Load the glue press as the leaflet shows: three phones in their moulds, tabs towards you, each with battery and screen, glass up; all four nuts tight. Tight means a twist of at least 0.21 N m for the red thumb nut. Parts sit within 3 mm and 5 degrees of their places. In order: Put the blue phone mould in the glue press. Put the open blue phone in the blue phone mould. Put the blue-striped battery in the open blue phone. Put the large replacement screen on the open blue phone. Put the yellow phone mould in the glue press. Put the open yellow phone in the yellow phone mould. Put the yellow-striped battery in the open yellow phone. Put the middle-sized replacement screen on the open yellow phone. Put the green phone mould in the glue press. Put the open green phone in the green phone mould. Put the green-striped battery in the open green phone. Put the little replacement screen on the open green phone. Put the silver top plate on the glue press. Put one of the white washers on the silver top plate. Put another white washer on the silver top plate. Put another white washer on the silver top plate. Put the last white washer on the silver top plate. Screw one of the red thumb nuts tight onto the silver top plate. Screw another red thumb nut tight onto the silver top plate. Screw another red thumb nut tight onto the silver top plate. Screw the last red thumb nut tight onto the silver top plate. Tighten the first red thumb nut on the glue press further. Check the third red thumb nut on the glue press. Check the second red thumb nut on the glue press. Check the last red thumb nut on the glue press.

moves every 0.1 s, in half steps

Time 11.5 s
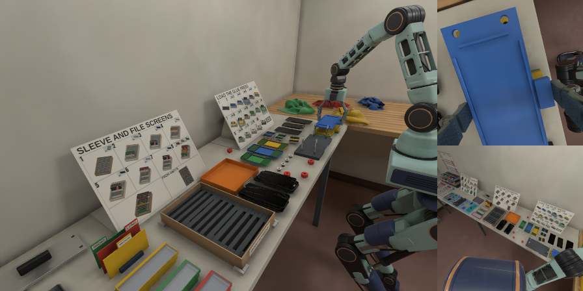C527 R650616562500600500580501440111e667497493

R475420456
R454442419
R441468399
R436486393499498498500
R435496391
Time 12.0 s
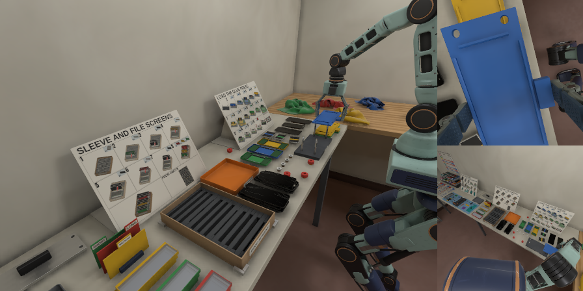C527 R636605538500600501580500441111e671489474

R435498388
R436500390
R436500390
R435500391
R438500396497498502500
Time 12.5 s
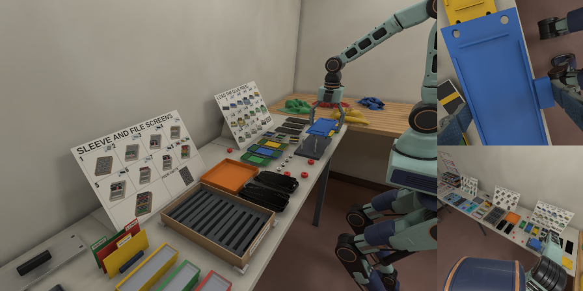C527 R619605509501600501581500441111e675487462

R449500413
R459500428
R470498449
R481498469
R490500485
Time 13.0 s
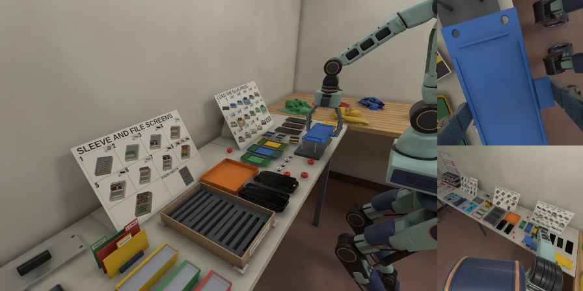C527 R610605494500600500581500441111e675486459

hold
hold
hold
R503500513
R504502528
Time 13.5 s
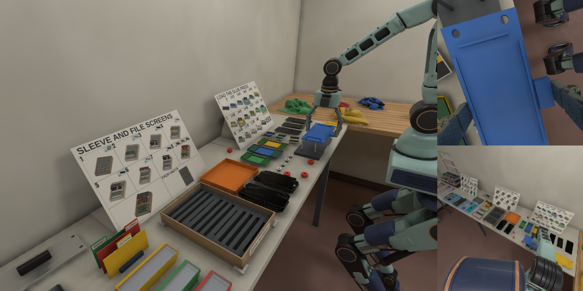C527 R610605495500600500581500441111e674487459

R508504542
R511506553
R510506555
R510506551503498500500
R508504539
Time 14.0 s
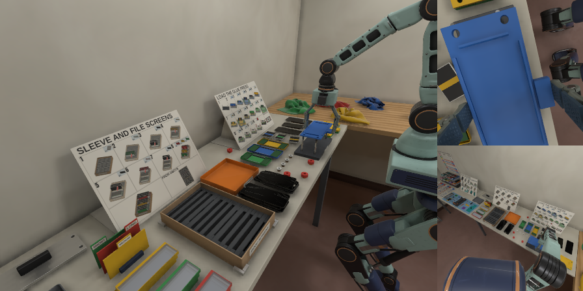C527 R613607509500600500582500442111e671487464

R505502526
R501504512
R500508503
R500510500
R500512500
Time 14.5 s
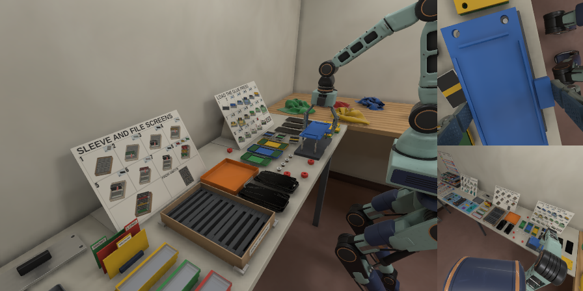C527 R613609511500600501581501442111e669488466

R500514500
R500518500
R500520500
R502520499
hold
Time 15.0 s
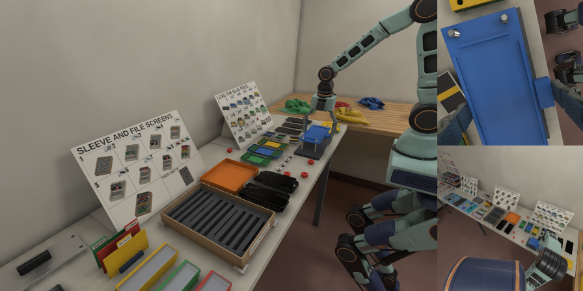C527 R614615511500600501581501442111e667489468

R500502500
hold
hold
R500518500
R500538500
R500550500
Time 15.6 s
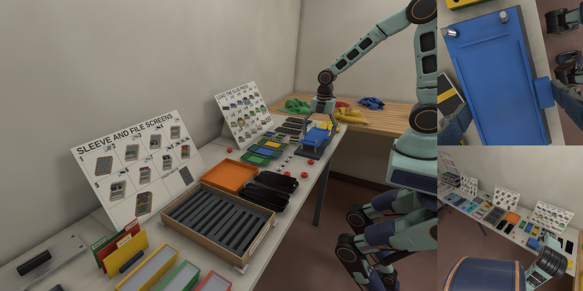C527 R613619511500600501581500442111e664490470

R502548499
R500538500
R498522501e491506517
R500510500
hold
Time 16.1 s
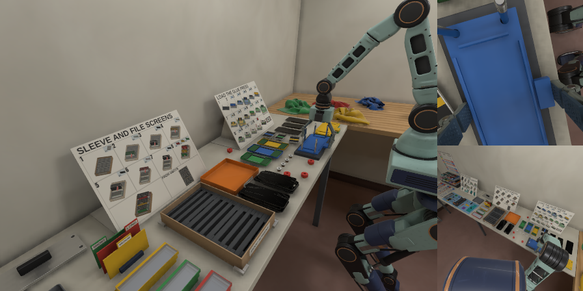C527 R613628511500600501581501442111e659492475

hold
R500500500500500500514
R500500500500500500511
hold
hold
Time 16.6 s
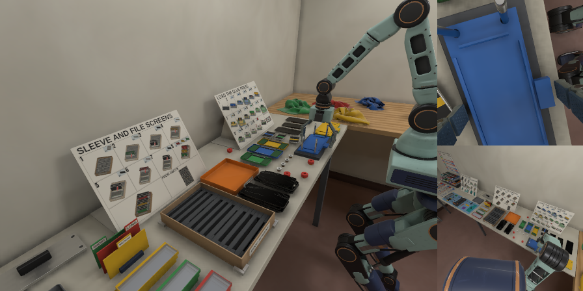C527 R613628511500600501582501442122e659492475

hold
hold
R500482500
R497462500500496500500
R482454496500476500500
R461458492499456498461
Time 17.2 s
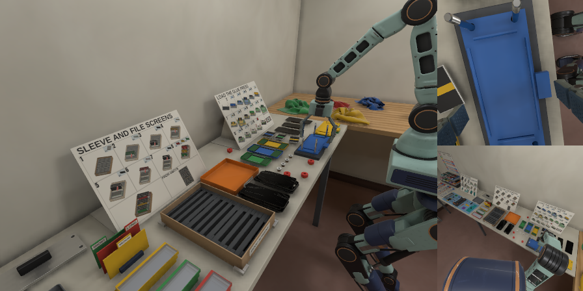C527 R611620511500600501588501453122e663490472

R430474489499440498500
R401488484500430500500
R387498482500426500500
R385500483500426500500
R387500482501428502500
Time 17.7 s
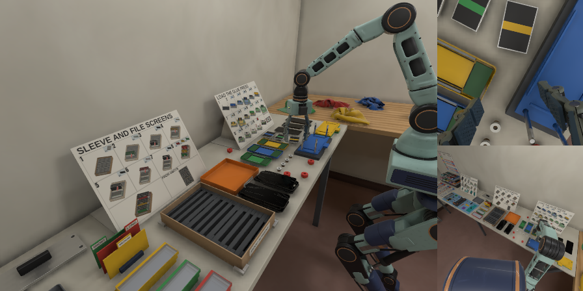C527 R583617507501600500598499518083e650496478

R387500482501430502500
R388500481501430502500
R392500483500432503500
R405500486500440503500
R424500491501452502500
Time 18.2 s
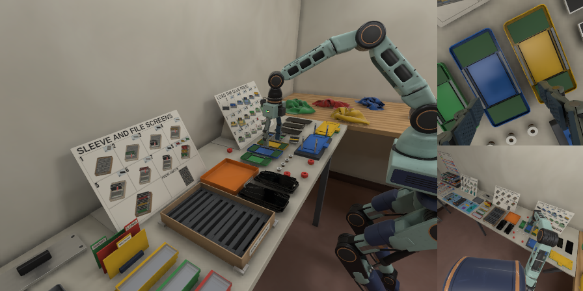C527 R554617503500600500569500572083e633509485

R445500492501466502500
R465500494500478503500
R485500497
hold
hold
